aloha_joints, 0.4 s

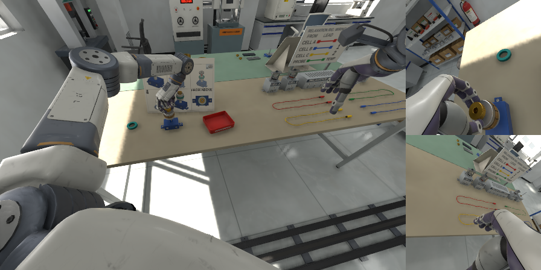R joints 88 41 -57 101 -117 99 -131, 593 -196 1138, 0 0 -100, 100 0 0, 96, tips 15 -12 123, 21 106 124, 4 106 125, -13 107 122, -28 104 102. L joints 102 37 -119 60 101 -112 166, 569 399 946, 0 0 -100, 85 -53 0, 26, tips 13 -26 124, 24 -67 125, 6 -66 125, -10 -43 56, -22 -42 51. Torso joints 664. Head 22 49. Camera 123 28 1373, 61 25 -75, 37 -93 0
[1.777, 0.644, -2.082, 1.055, 1.771, -1.956, 2.900, 0.27, 0.013, -0.026, 0.124, 0.024, -0.067, 0.125, 0.006, -0.066, 0.125, -0.010, -0.043, 0.056, -0.022, -0.042, 0.051, 1.530, 0.721, -0.989, 1.760, -2.049, 1.735, -2.293, 1.00, 0.015, -0.012, 0.123, 0.021, 0.106, 0.124, 0.004, 0.106, 0.125, -0.013, 0.107, 0.122, -0.028, 0.104, 0.102, 0.664, 0.383, 0.852]

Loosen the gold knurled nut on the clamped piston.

[1.772, 0.618, -2.109, 0.968, 1.853, -1.970, 2.989, 0.39, 0.014, -0.021, 0.124, 0.024, -0.072, 0.125, 0.006, -0.073, 0.125, -0.010, -0.041, 0.060, -0.022, -0.041, 0.054, 1.529, 0.721, -0.989, 1.759, -2.048, 1.734, -2.294, 1.00, 0.015, -0.012, 0.123, 0.021, 0.106, 0.124, 0.004, 0.106, 0.125, -0.013, 0.107, 0.122, -0.028, 0.104, 0.102, 0.664, 0.383, 0.852]
